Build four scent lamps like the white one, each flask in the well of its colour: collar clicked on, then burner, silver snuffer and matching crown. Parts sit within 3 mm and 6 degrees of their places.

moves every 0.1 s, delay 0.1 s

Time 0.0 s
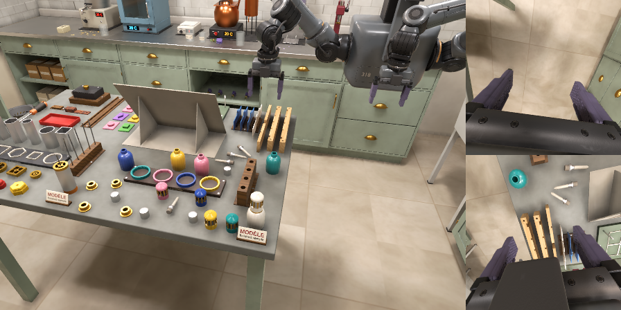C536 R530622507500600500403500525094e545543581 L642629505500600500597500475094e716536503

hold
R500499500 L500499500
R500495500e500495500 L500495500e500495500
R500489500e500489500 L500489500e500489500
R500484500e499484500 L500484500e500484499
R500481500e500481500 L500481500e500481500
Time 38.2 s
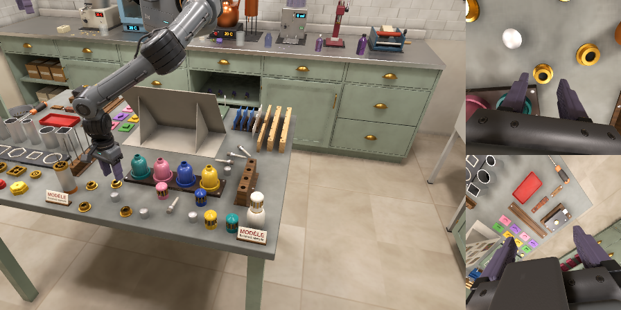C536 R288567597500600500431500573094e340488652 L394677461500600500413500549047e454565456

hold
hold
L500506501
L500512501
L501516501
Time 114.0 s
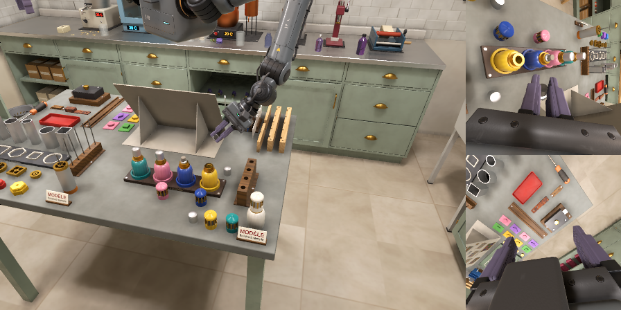C536 R288567597500600500431500573094e340489652 L484640465426566487437439549015e553524503

L491497486469517505500
L492497488469516505500e500517491
L493498491469514504500e500517492
L495498493471512503500e499515492
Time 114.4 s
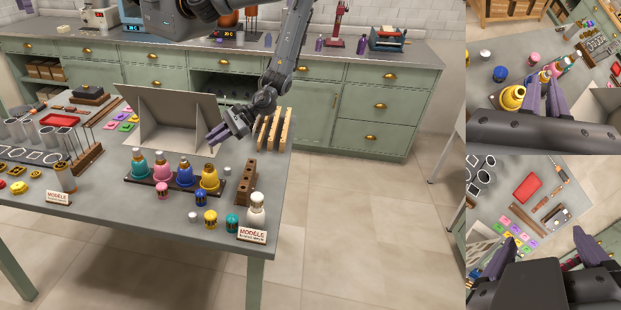C536 R288567597500600500431500573094e340489652 L480639458417552480460468586015e553531498

L497498495478508502500
L498499497486505502500
L499500499494502501500
hold
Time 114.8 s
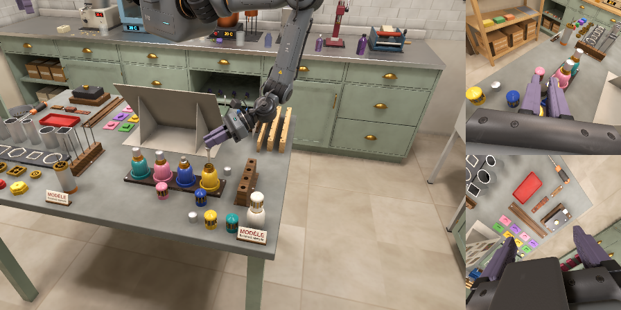C536 R288567597500600500431500573094e340489652 L478639456412541476473499596015e553537495

L500500500500500500500
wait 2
L500504499
L499510499
L499519500e490515480
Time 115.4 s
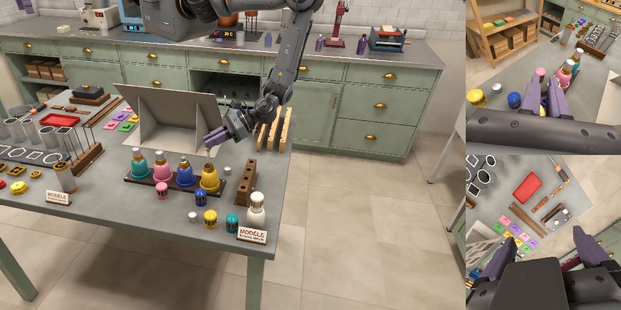C536 R288567597500600500431500573094e340489652 L478639456412541476473500596015e552537494

L500527500e481522467
L500531500e476528464
L500530500e474530468
L500522501
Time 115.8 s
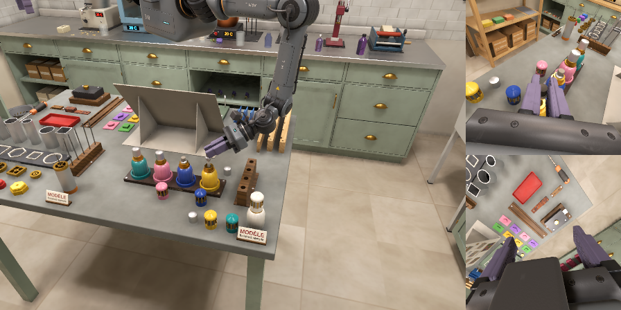C536 R288567597500600500431500573094e340489652 L478650456412540476474500596015e545547482

L500513500500500500514
L500508500
L500504500
hold
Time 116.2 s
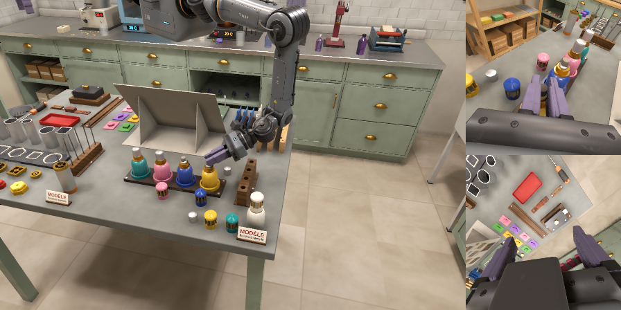C536 R288568597500600500431500573094e340489652 L478657456412540476474500596015e539554475

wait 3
L500500500
hold
hold
L501495500
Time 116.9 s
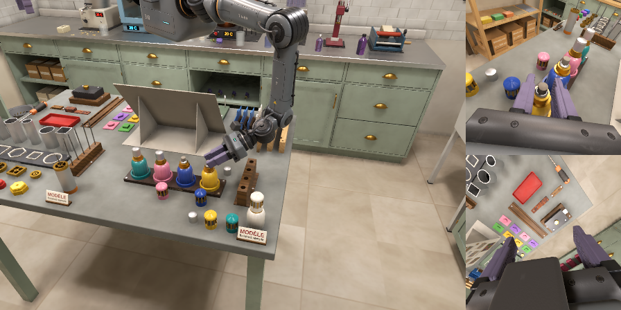C536 R288567597500600500431500573094e340489652 L478658456412540476474500596029e538555475

Re500501500 L501489501502499498517e511481510
L503483503508496493500e519462521
L506481507514494487500e521445529
L510488511518492481500
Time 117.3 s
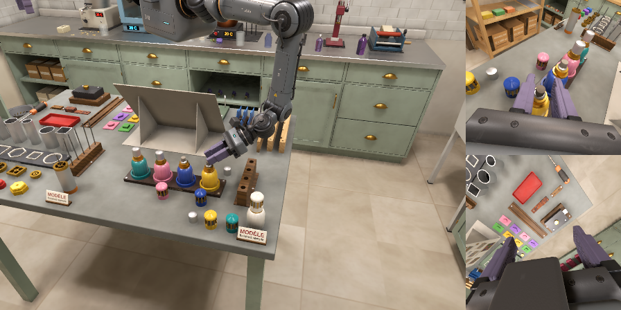C536 R288567597500600500431500573094e340489652 L478653457415546476470496595033e543546480

L513499516522489477500
L516512521522486475500
L518524524521484474500
L519535524519483473500
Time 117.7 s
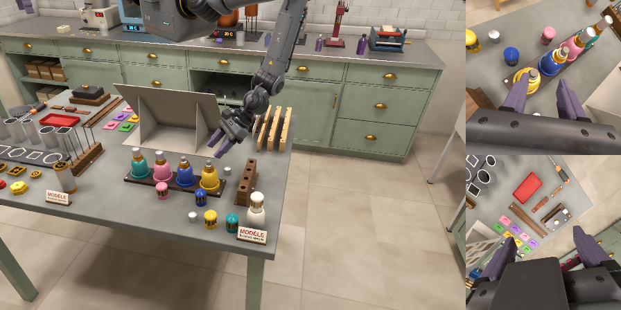C536 R288567597500600500431500573094e340489652 L484653463439577482451481585046e546527489

L519542522517482473500
L517541519515481473500
L515536515512482475500
L510525510507486481500
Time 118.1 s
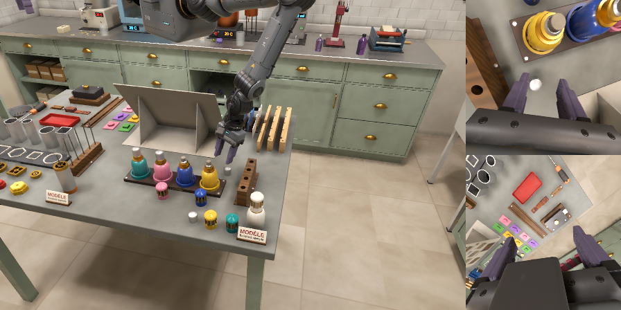C536 R288567597500600500431500573094e340489652 L492669473479598494423487562046e543534481

L506515506504491487500
L503508502502496493500
hold
hold
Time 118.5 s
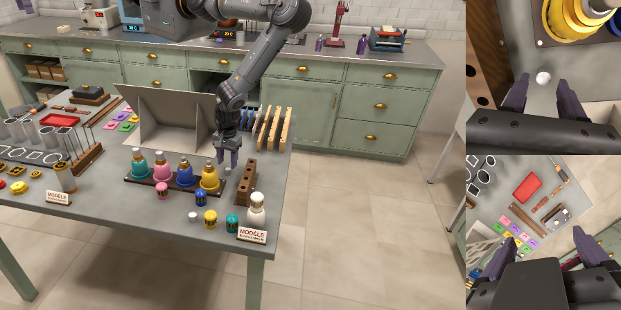C536 R288567597500600500431500573094e340489652 L495677476500600500413500549046e539545475

hold
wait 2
L500501501
hold
hold
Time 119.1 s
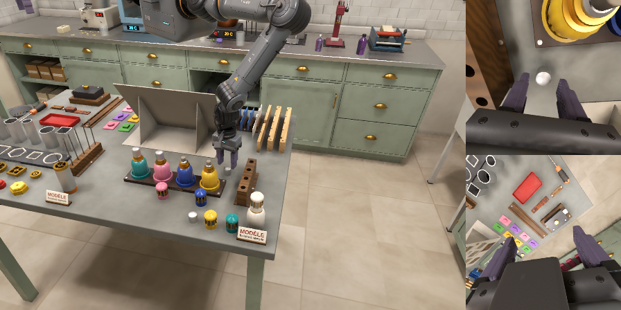C536 R288567597500600500431500573094e340489652 L495677476500600500413500549046e539545475

hold
L500506500
L500513501
L500518501
L500519500500500500480
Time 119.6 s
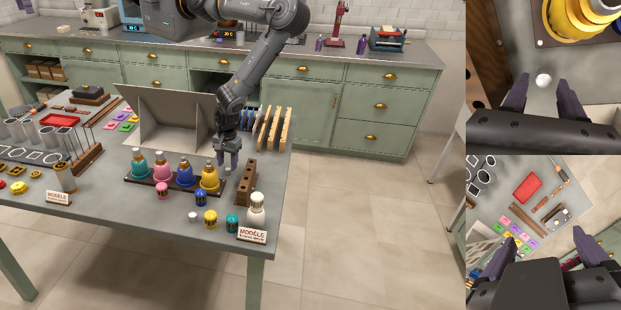C536 R288567597500600500431500573094e340489652 L495680476500600500413500549046e538547474

L500514500
L500508500
L500504500
hold
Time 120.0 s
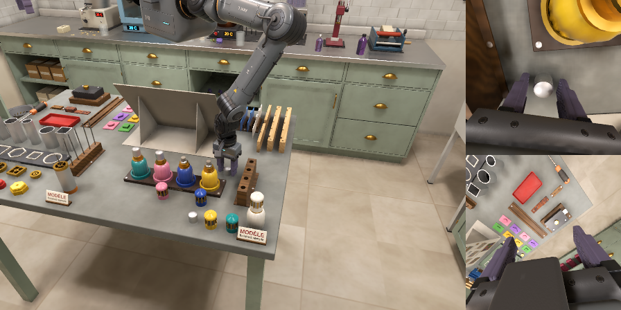C536 R288567597500600500431500573094e340489652 L495686476500600500413500549045e536552472

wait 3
L500500500500500500496
L500499500
L500496500
L500491499
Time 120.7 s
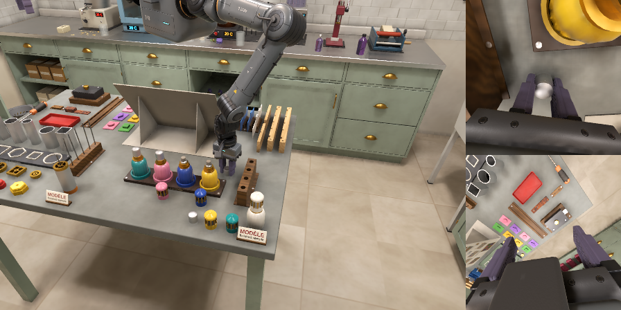C536 R288567597500600500431500573094e340489652 L495686476500600500413500549028e536552472

L500484499
L500477500
L500468500
L500461500
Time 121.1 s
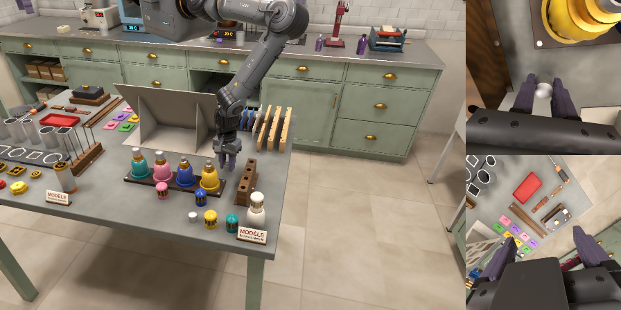C536 R288567597500600500431500573094e340489652 L495679476500600500413500549028e538547474

L497456495e513472518
L492456490
L484462480
L477470471
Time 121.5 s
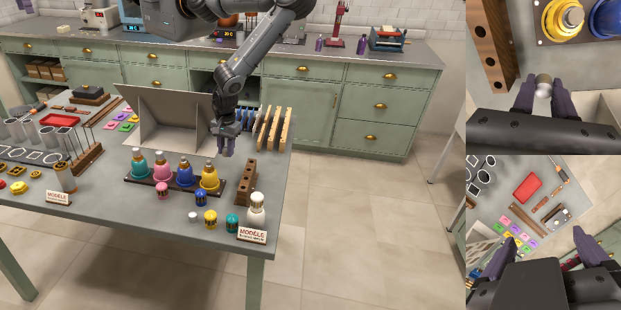C536 R288567597500600500431500573094e340489652 L493660474500600500413500549028e543535481

L473478466
L474485468
L481492476
L488498486
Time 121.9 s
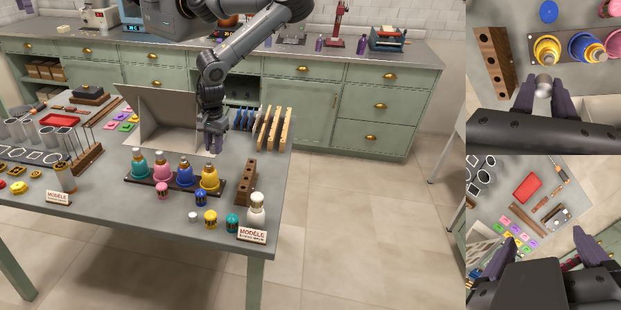C536 R288567597500600500431500573094e340489652 L483650460500600500413500549028e541538478

L495501494
L498500498
hold
hold
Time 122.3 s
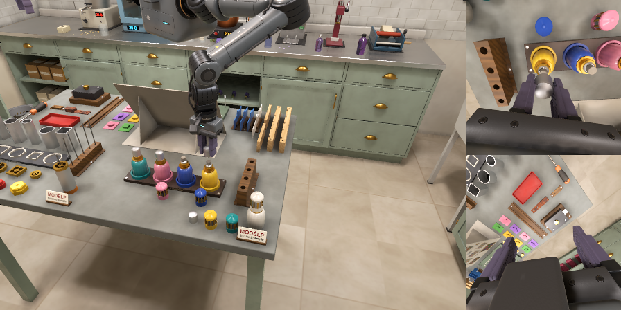C536 R288567597500600500431500573094e340489652 L480649456500600500413500549028e539541476

L501505500
L501511500
L500519501
L500524501
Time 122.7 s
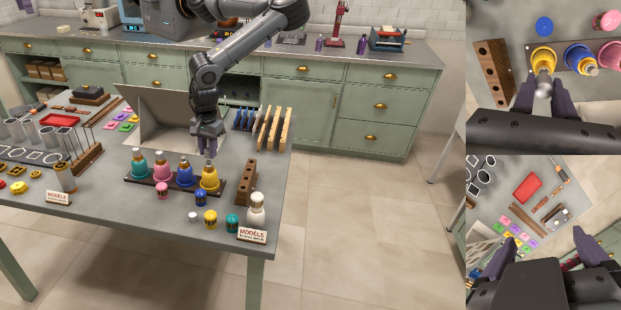C536 R288567597500600500431500573094e340489652 L480652456500600500413500549028e538542475

L500520500
L500513500500500501514
L500508500
L501504500
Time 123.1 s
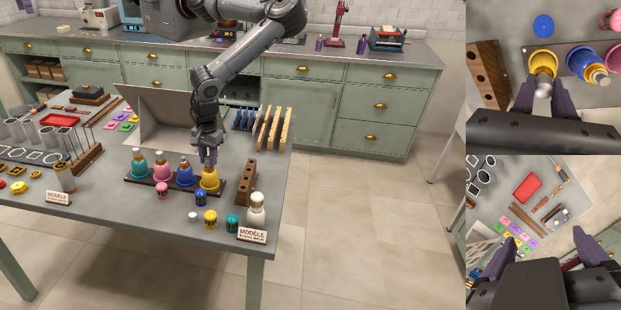C536 R288567597500600500431500573094e340489652 L480660456500600500413500549028e536546473

hold
L500501500
hold
hold
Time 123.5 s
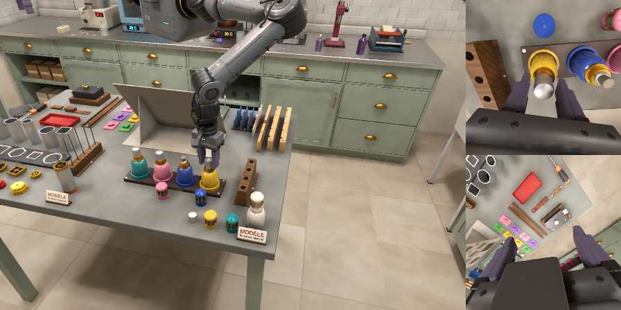C536 R288567597500600500431500573094e340489652 L480661456499600500413499549042e536546473

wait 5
L499499500
hold
hold
hold
L500493500
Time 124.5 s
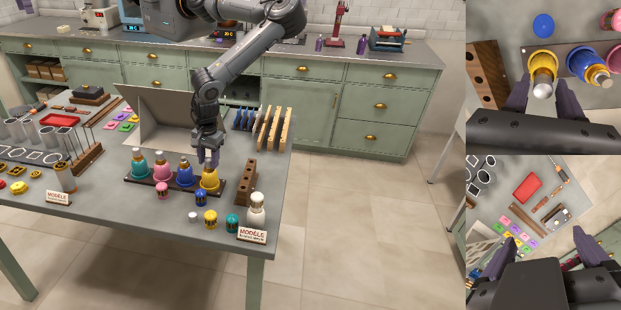C536 R288567597500600500431500573094e340489652 L479661456499600500413499549042e536546473

L500485499
L500475496500497500500
L498469492500492499504
L495476482500484499500
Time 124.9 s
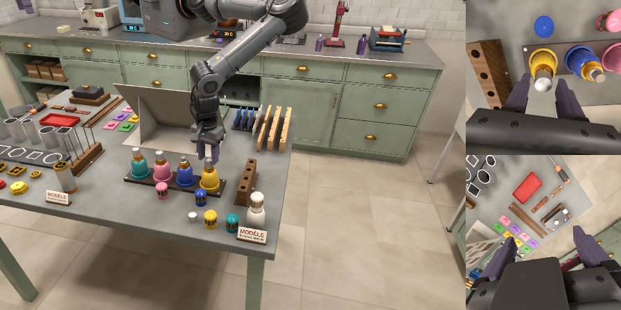C536 R288567597500600500431500573094e340489652 L479655456499600500412499547042e538543474

L491489472500476500500
L488506462500470500500
L486522455500468500500
L485534455500470500500
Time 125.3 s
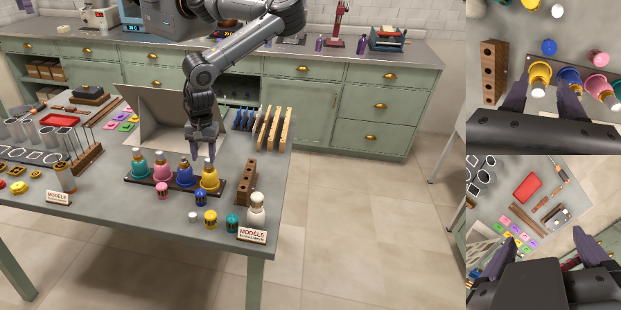C536 R288568597500600500431500573094e340489652 L476649444500600500401500515046e535547472

L487541457500472500500
L489545462500472500500e468534484
L491544468499473499500
L493533477499479499500
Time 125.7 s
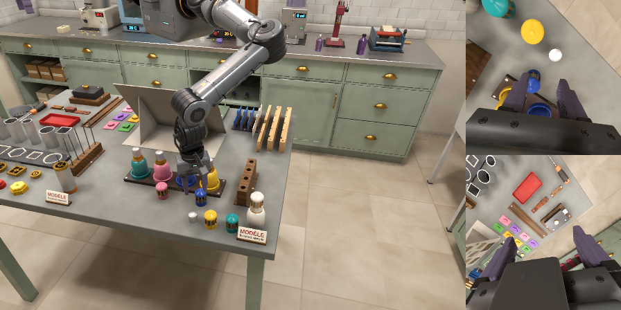C536 R288567597500600500431500573094e340489652 L470666425500600501405500470046e522563463

L496522486499487500500
L499510492499494500500
L500503498
hold
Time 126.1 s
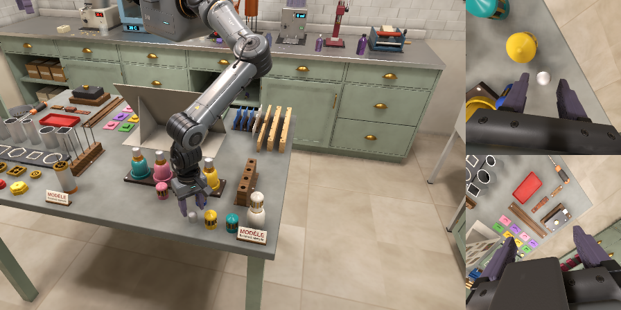C536 R288567597500600500431500573094e340489652 L468677418500600501414500449046e514570461

hold
L500507500
L500513500
L500518501
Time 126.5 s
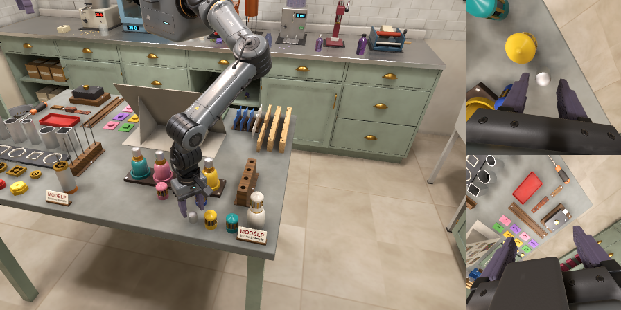C536 R288567597500600500431500573094e340489652 L468678418500600500414500449046e514571461

L500519500499500500479
L500515501
L500509500
hold
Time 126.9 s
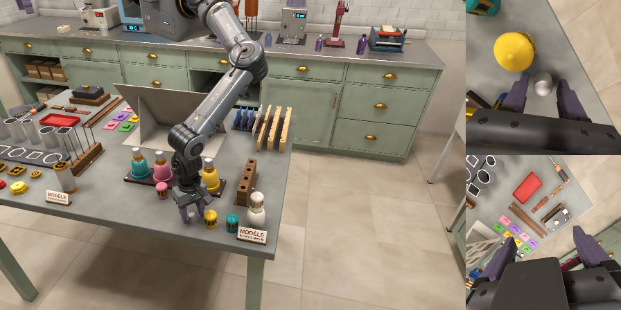C536 R288567597500600500431500573094e340489652 L468685418500600500414500449046e511575461

hold
L500500500
hold
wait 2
L500496500
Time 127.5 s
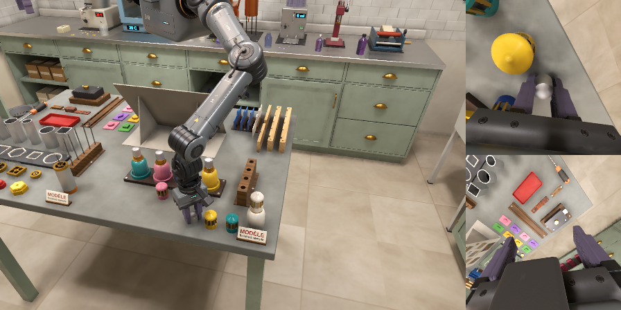C536 R288567597500600500431500573094e340489652 L468686418500600500414500449028e511575461

L500490500
L500481501
L500474504
L497464512500502500500
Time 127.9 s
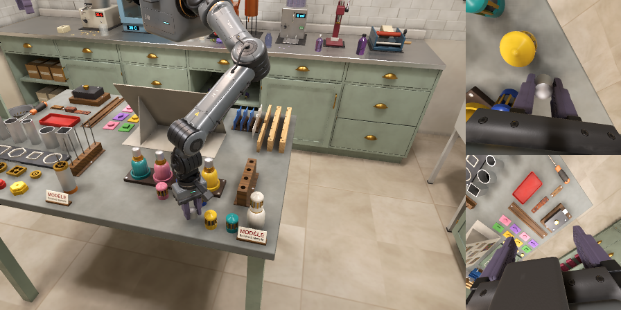C536 R288567597500600500431500573094e340489652 L468680418500600499414500449028e513573461

L494457523501504500500
L492457535501506500500
L490460545500507500500
L489466551501509500500
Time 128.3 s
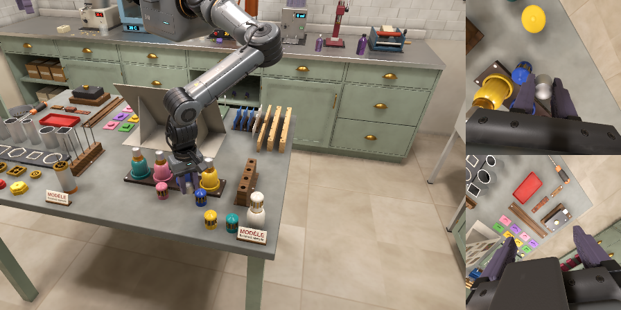C536 R288567597500600500431500573094e340489652 L465662431500600499410500456028e521563463

L487471553501510500500
L487479553501510500500
L489487549501508500500
L492493536501506500500
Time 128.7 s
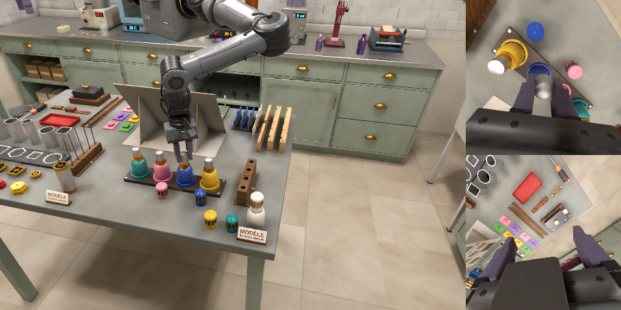C536 R288567597500600500431500573094e340489652 L460650454500600499405500469028e527556465

L494498521
L497500510501501500500
hold
hold
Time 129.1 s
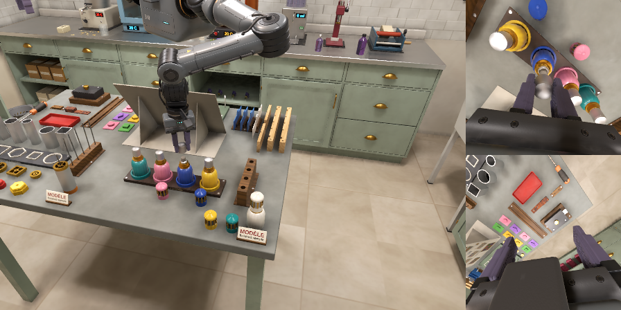C536 R288567597500600500431500573094e340489652 L458649462500600500404500473028e526557465

hold
L500505500
L500511499
L500518499499501500500
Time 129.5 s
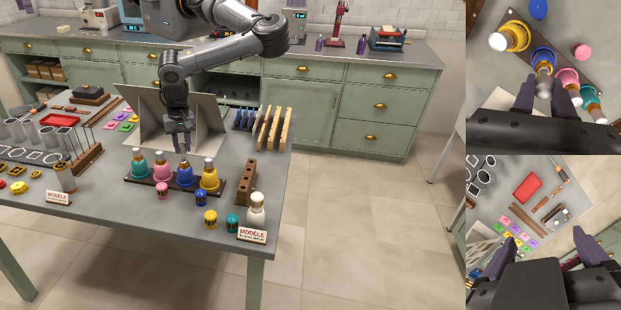C536 R288567597500600500431500573094e340489652 L458651462500600500404500473028e526557465

L500523500
L500520501500500500500
L500513500500499500514
L500508499
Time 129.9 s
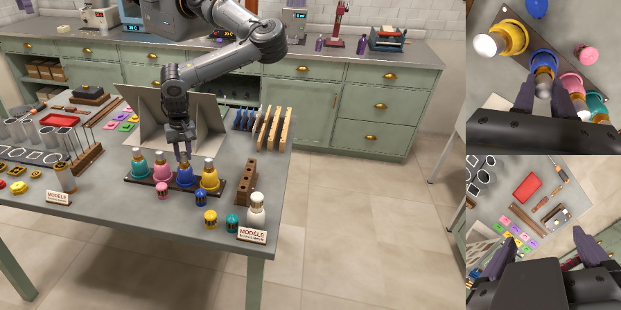C536 R288567597500600500431500573094e340489652 L458659462500600500404500473028e525561465

L500505500
hold
hold
hold
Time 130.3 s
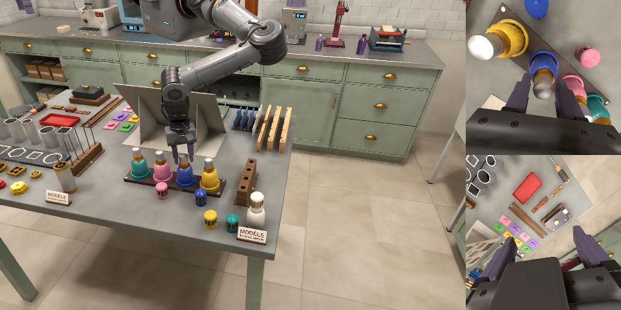C536 R288567597500600500431500573094e340489652 L458661462500600499404500473042e524562465

hold
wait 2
L500494500
L500486500
L501477499500501500500
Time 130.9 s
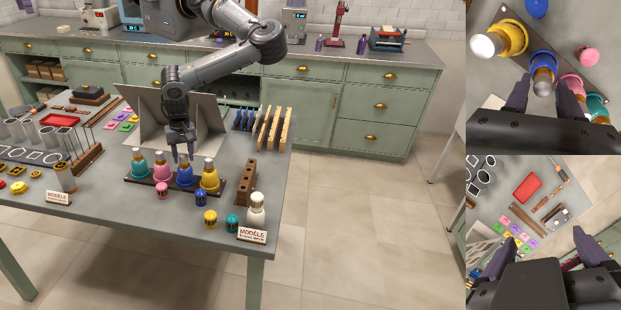C536 R288567597500600500431500573094e340489652 L458659462500600500404500473042e524562465

L503471496500501500514
L508474487500504500500
L514483477500507500500
L522496465501511500500
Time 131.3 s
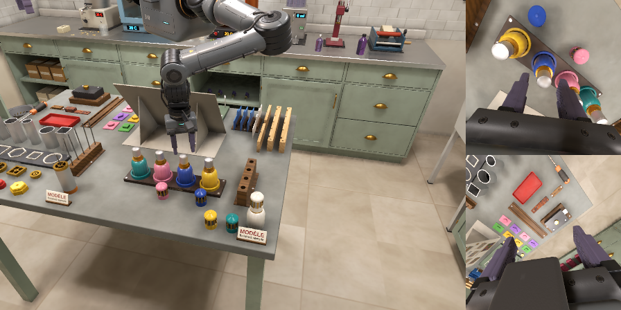C536 R288567597500600500431500573094e340489652 L460648458500600499403500478053e528556466

L527508457501514500500
L525522460500512500500
L519532469500509500500
L511538483500506500500
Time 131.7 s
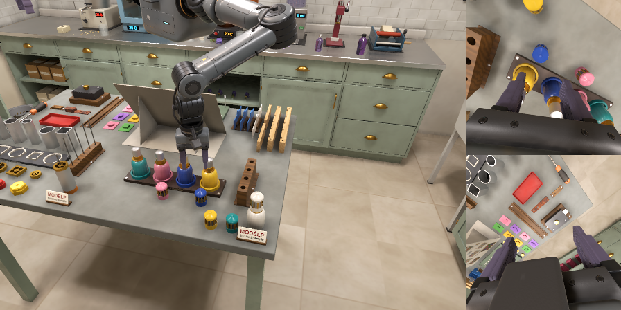C536 R288567597500600500431500573094e340489652 L471654441500600501400500495056e531552468

L504537493499503500500
L501528499
L500517500
hold
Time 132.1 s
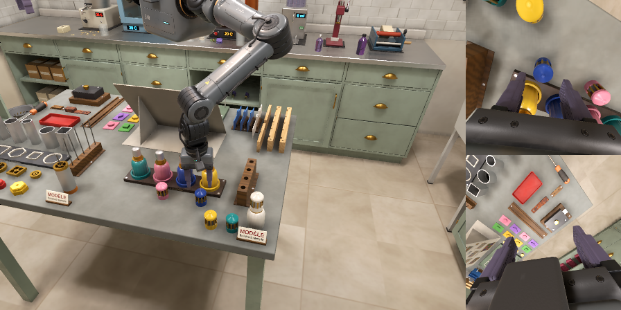C536 R288567597500600500431500573094e340489652 L473668437500600500400500500056e528558466

L500502500
L500500500
hold
L500502501
L500509500
